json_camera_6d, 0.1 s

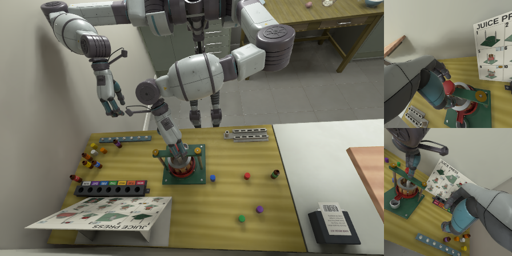R -323 -94 783, 12 55 83, -4 84 -55, 40, tips 21 28 153, 34 89 155, 9 88 154. L -76 80 730, 10 55 83, -58 -64 50, 59, tips 21 -18 153, 34 -98 155, 9 -98 154. Base. Camera 899, -13 -55 -82
{"right": {"position": [-0.323, -0.094, 0.783], "rotation": [0.992, -0.037, -0.124, -0.037, 0.837, -0.545], "gripper": 0.040, "thumb": [0.021, 0.028, 0.153], "index": [0.034, 0.089, 0.155], "middle": [0.009, 0.088, 0.154]}, "left": {"position": [-0.076, 0.080, 0.730], "rotation": [-0.806, 0.531, -0.261, -0.584, -0.642, 0.497], "gripper": 0.059, "thumb": [0.021, -0.018, 0.153], "index": [0.034, -0.098, 0.155], "middle": [0.009, -0.098, 0.154]}, "base": [0.000, 0.000, 0.000]}

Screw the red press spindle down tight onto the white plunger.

{"right": {"position": [-0.323, -0.094, 0.783], "rotation": [0.991, -0.038, -0.125, -0.037, 0.837, -0.546], "gripper": 0.041, "thumb": [0.021, 0.028, 0.153], "index": [0.034, 0.088, 0.154], "middle": [0.009, 0.088, 0.155]}, "left": {"position": [-0.077, 0.080, 0.731], "rotation": [-0.467, 0.764, -0.445, -0.877, -0.338, 0.341], "gripper": 0.051, "thumb": [0.021, -0.023, 0.153], "index": [0.034, -0.093, 0.155], "middle": [0.009, -0.093, 0.154]}, "base": [0.000, 0.000, 0.000]}
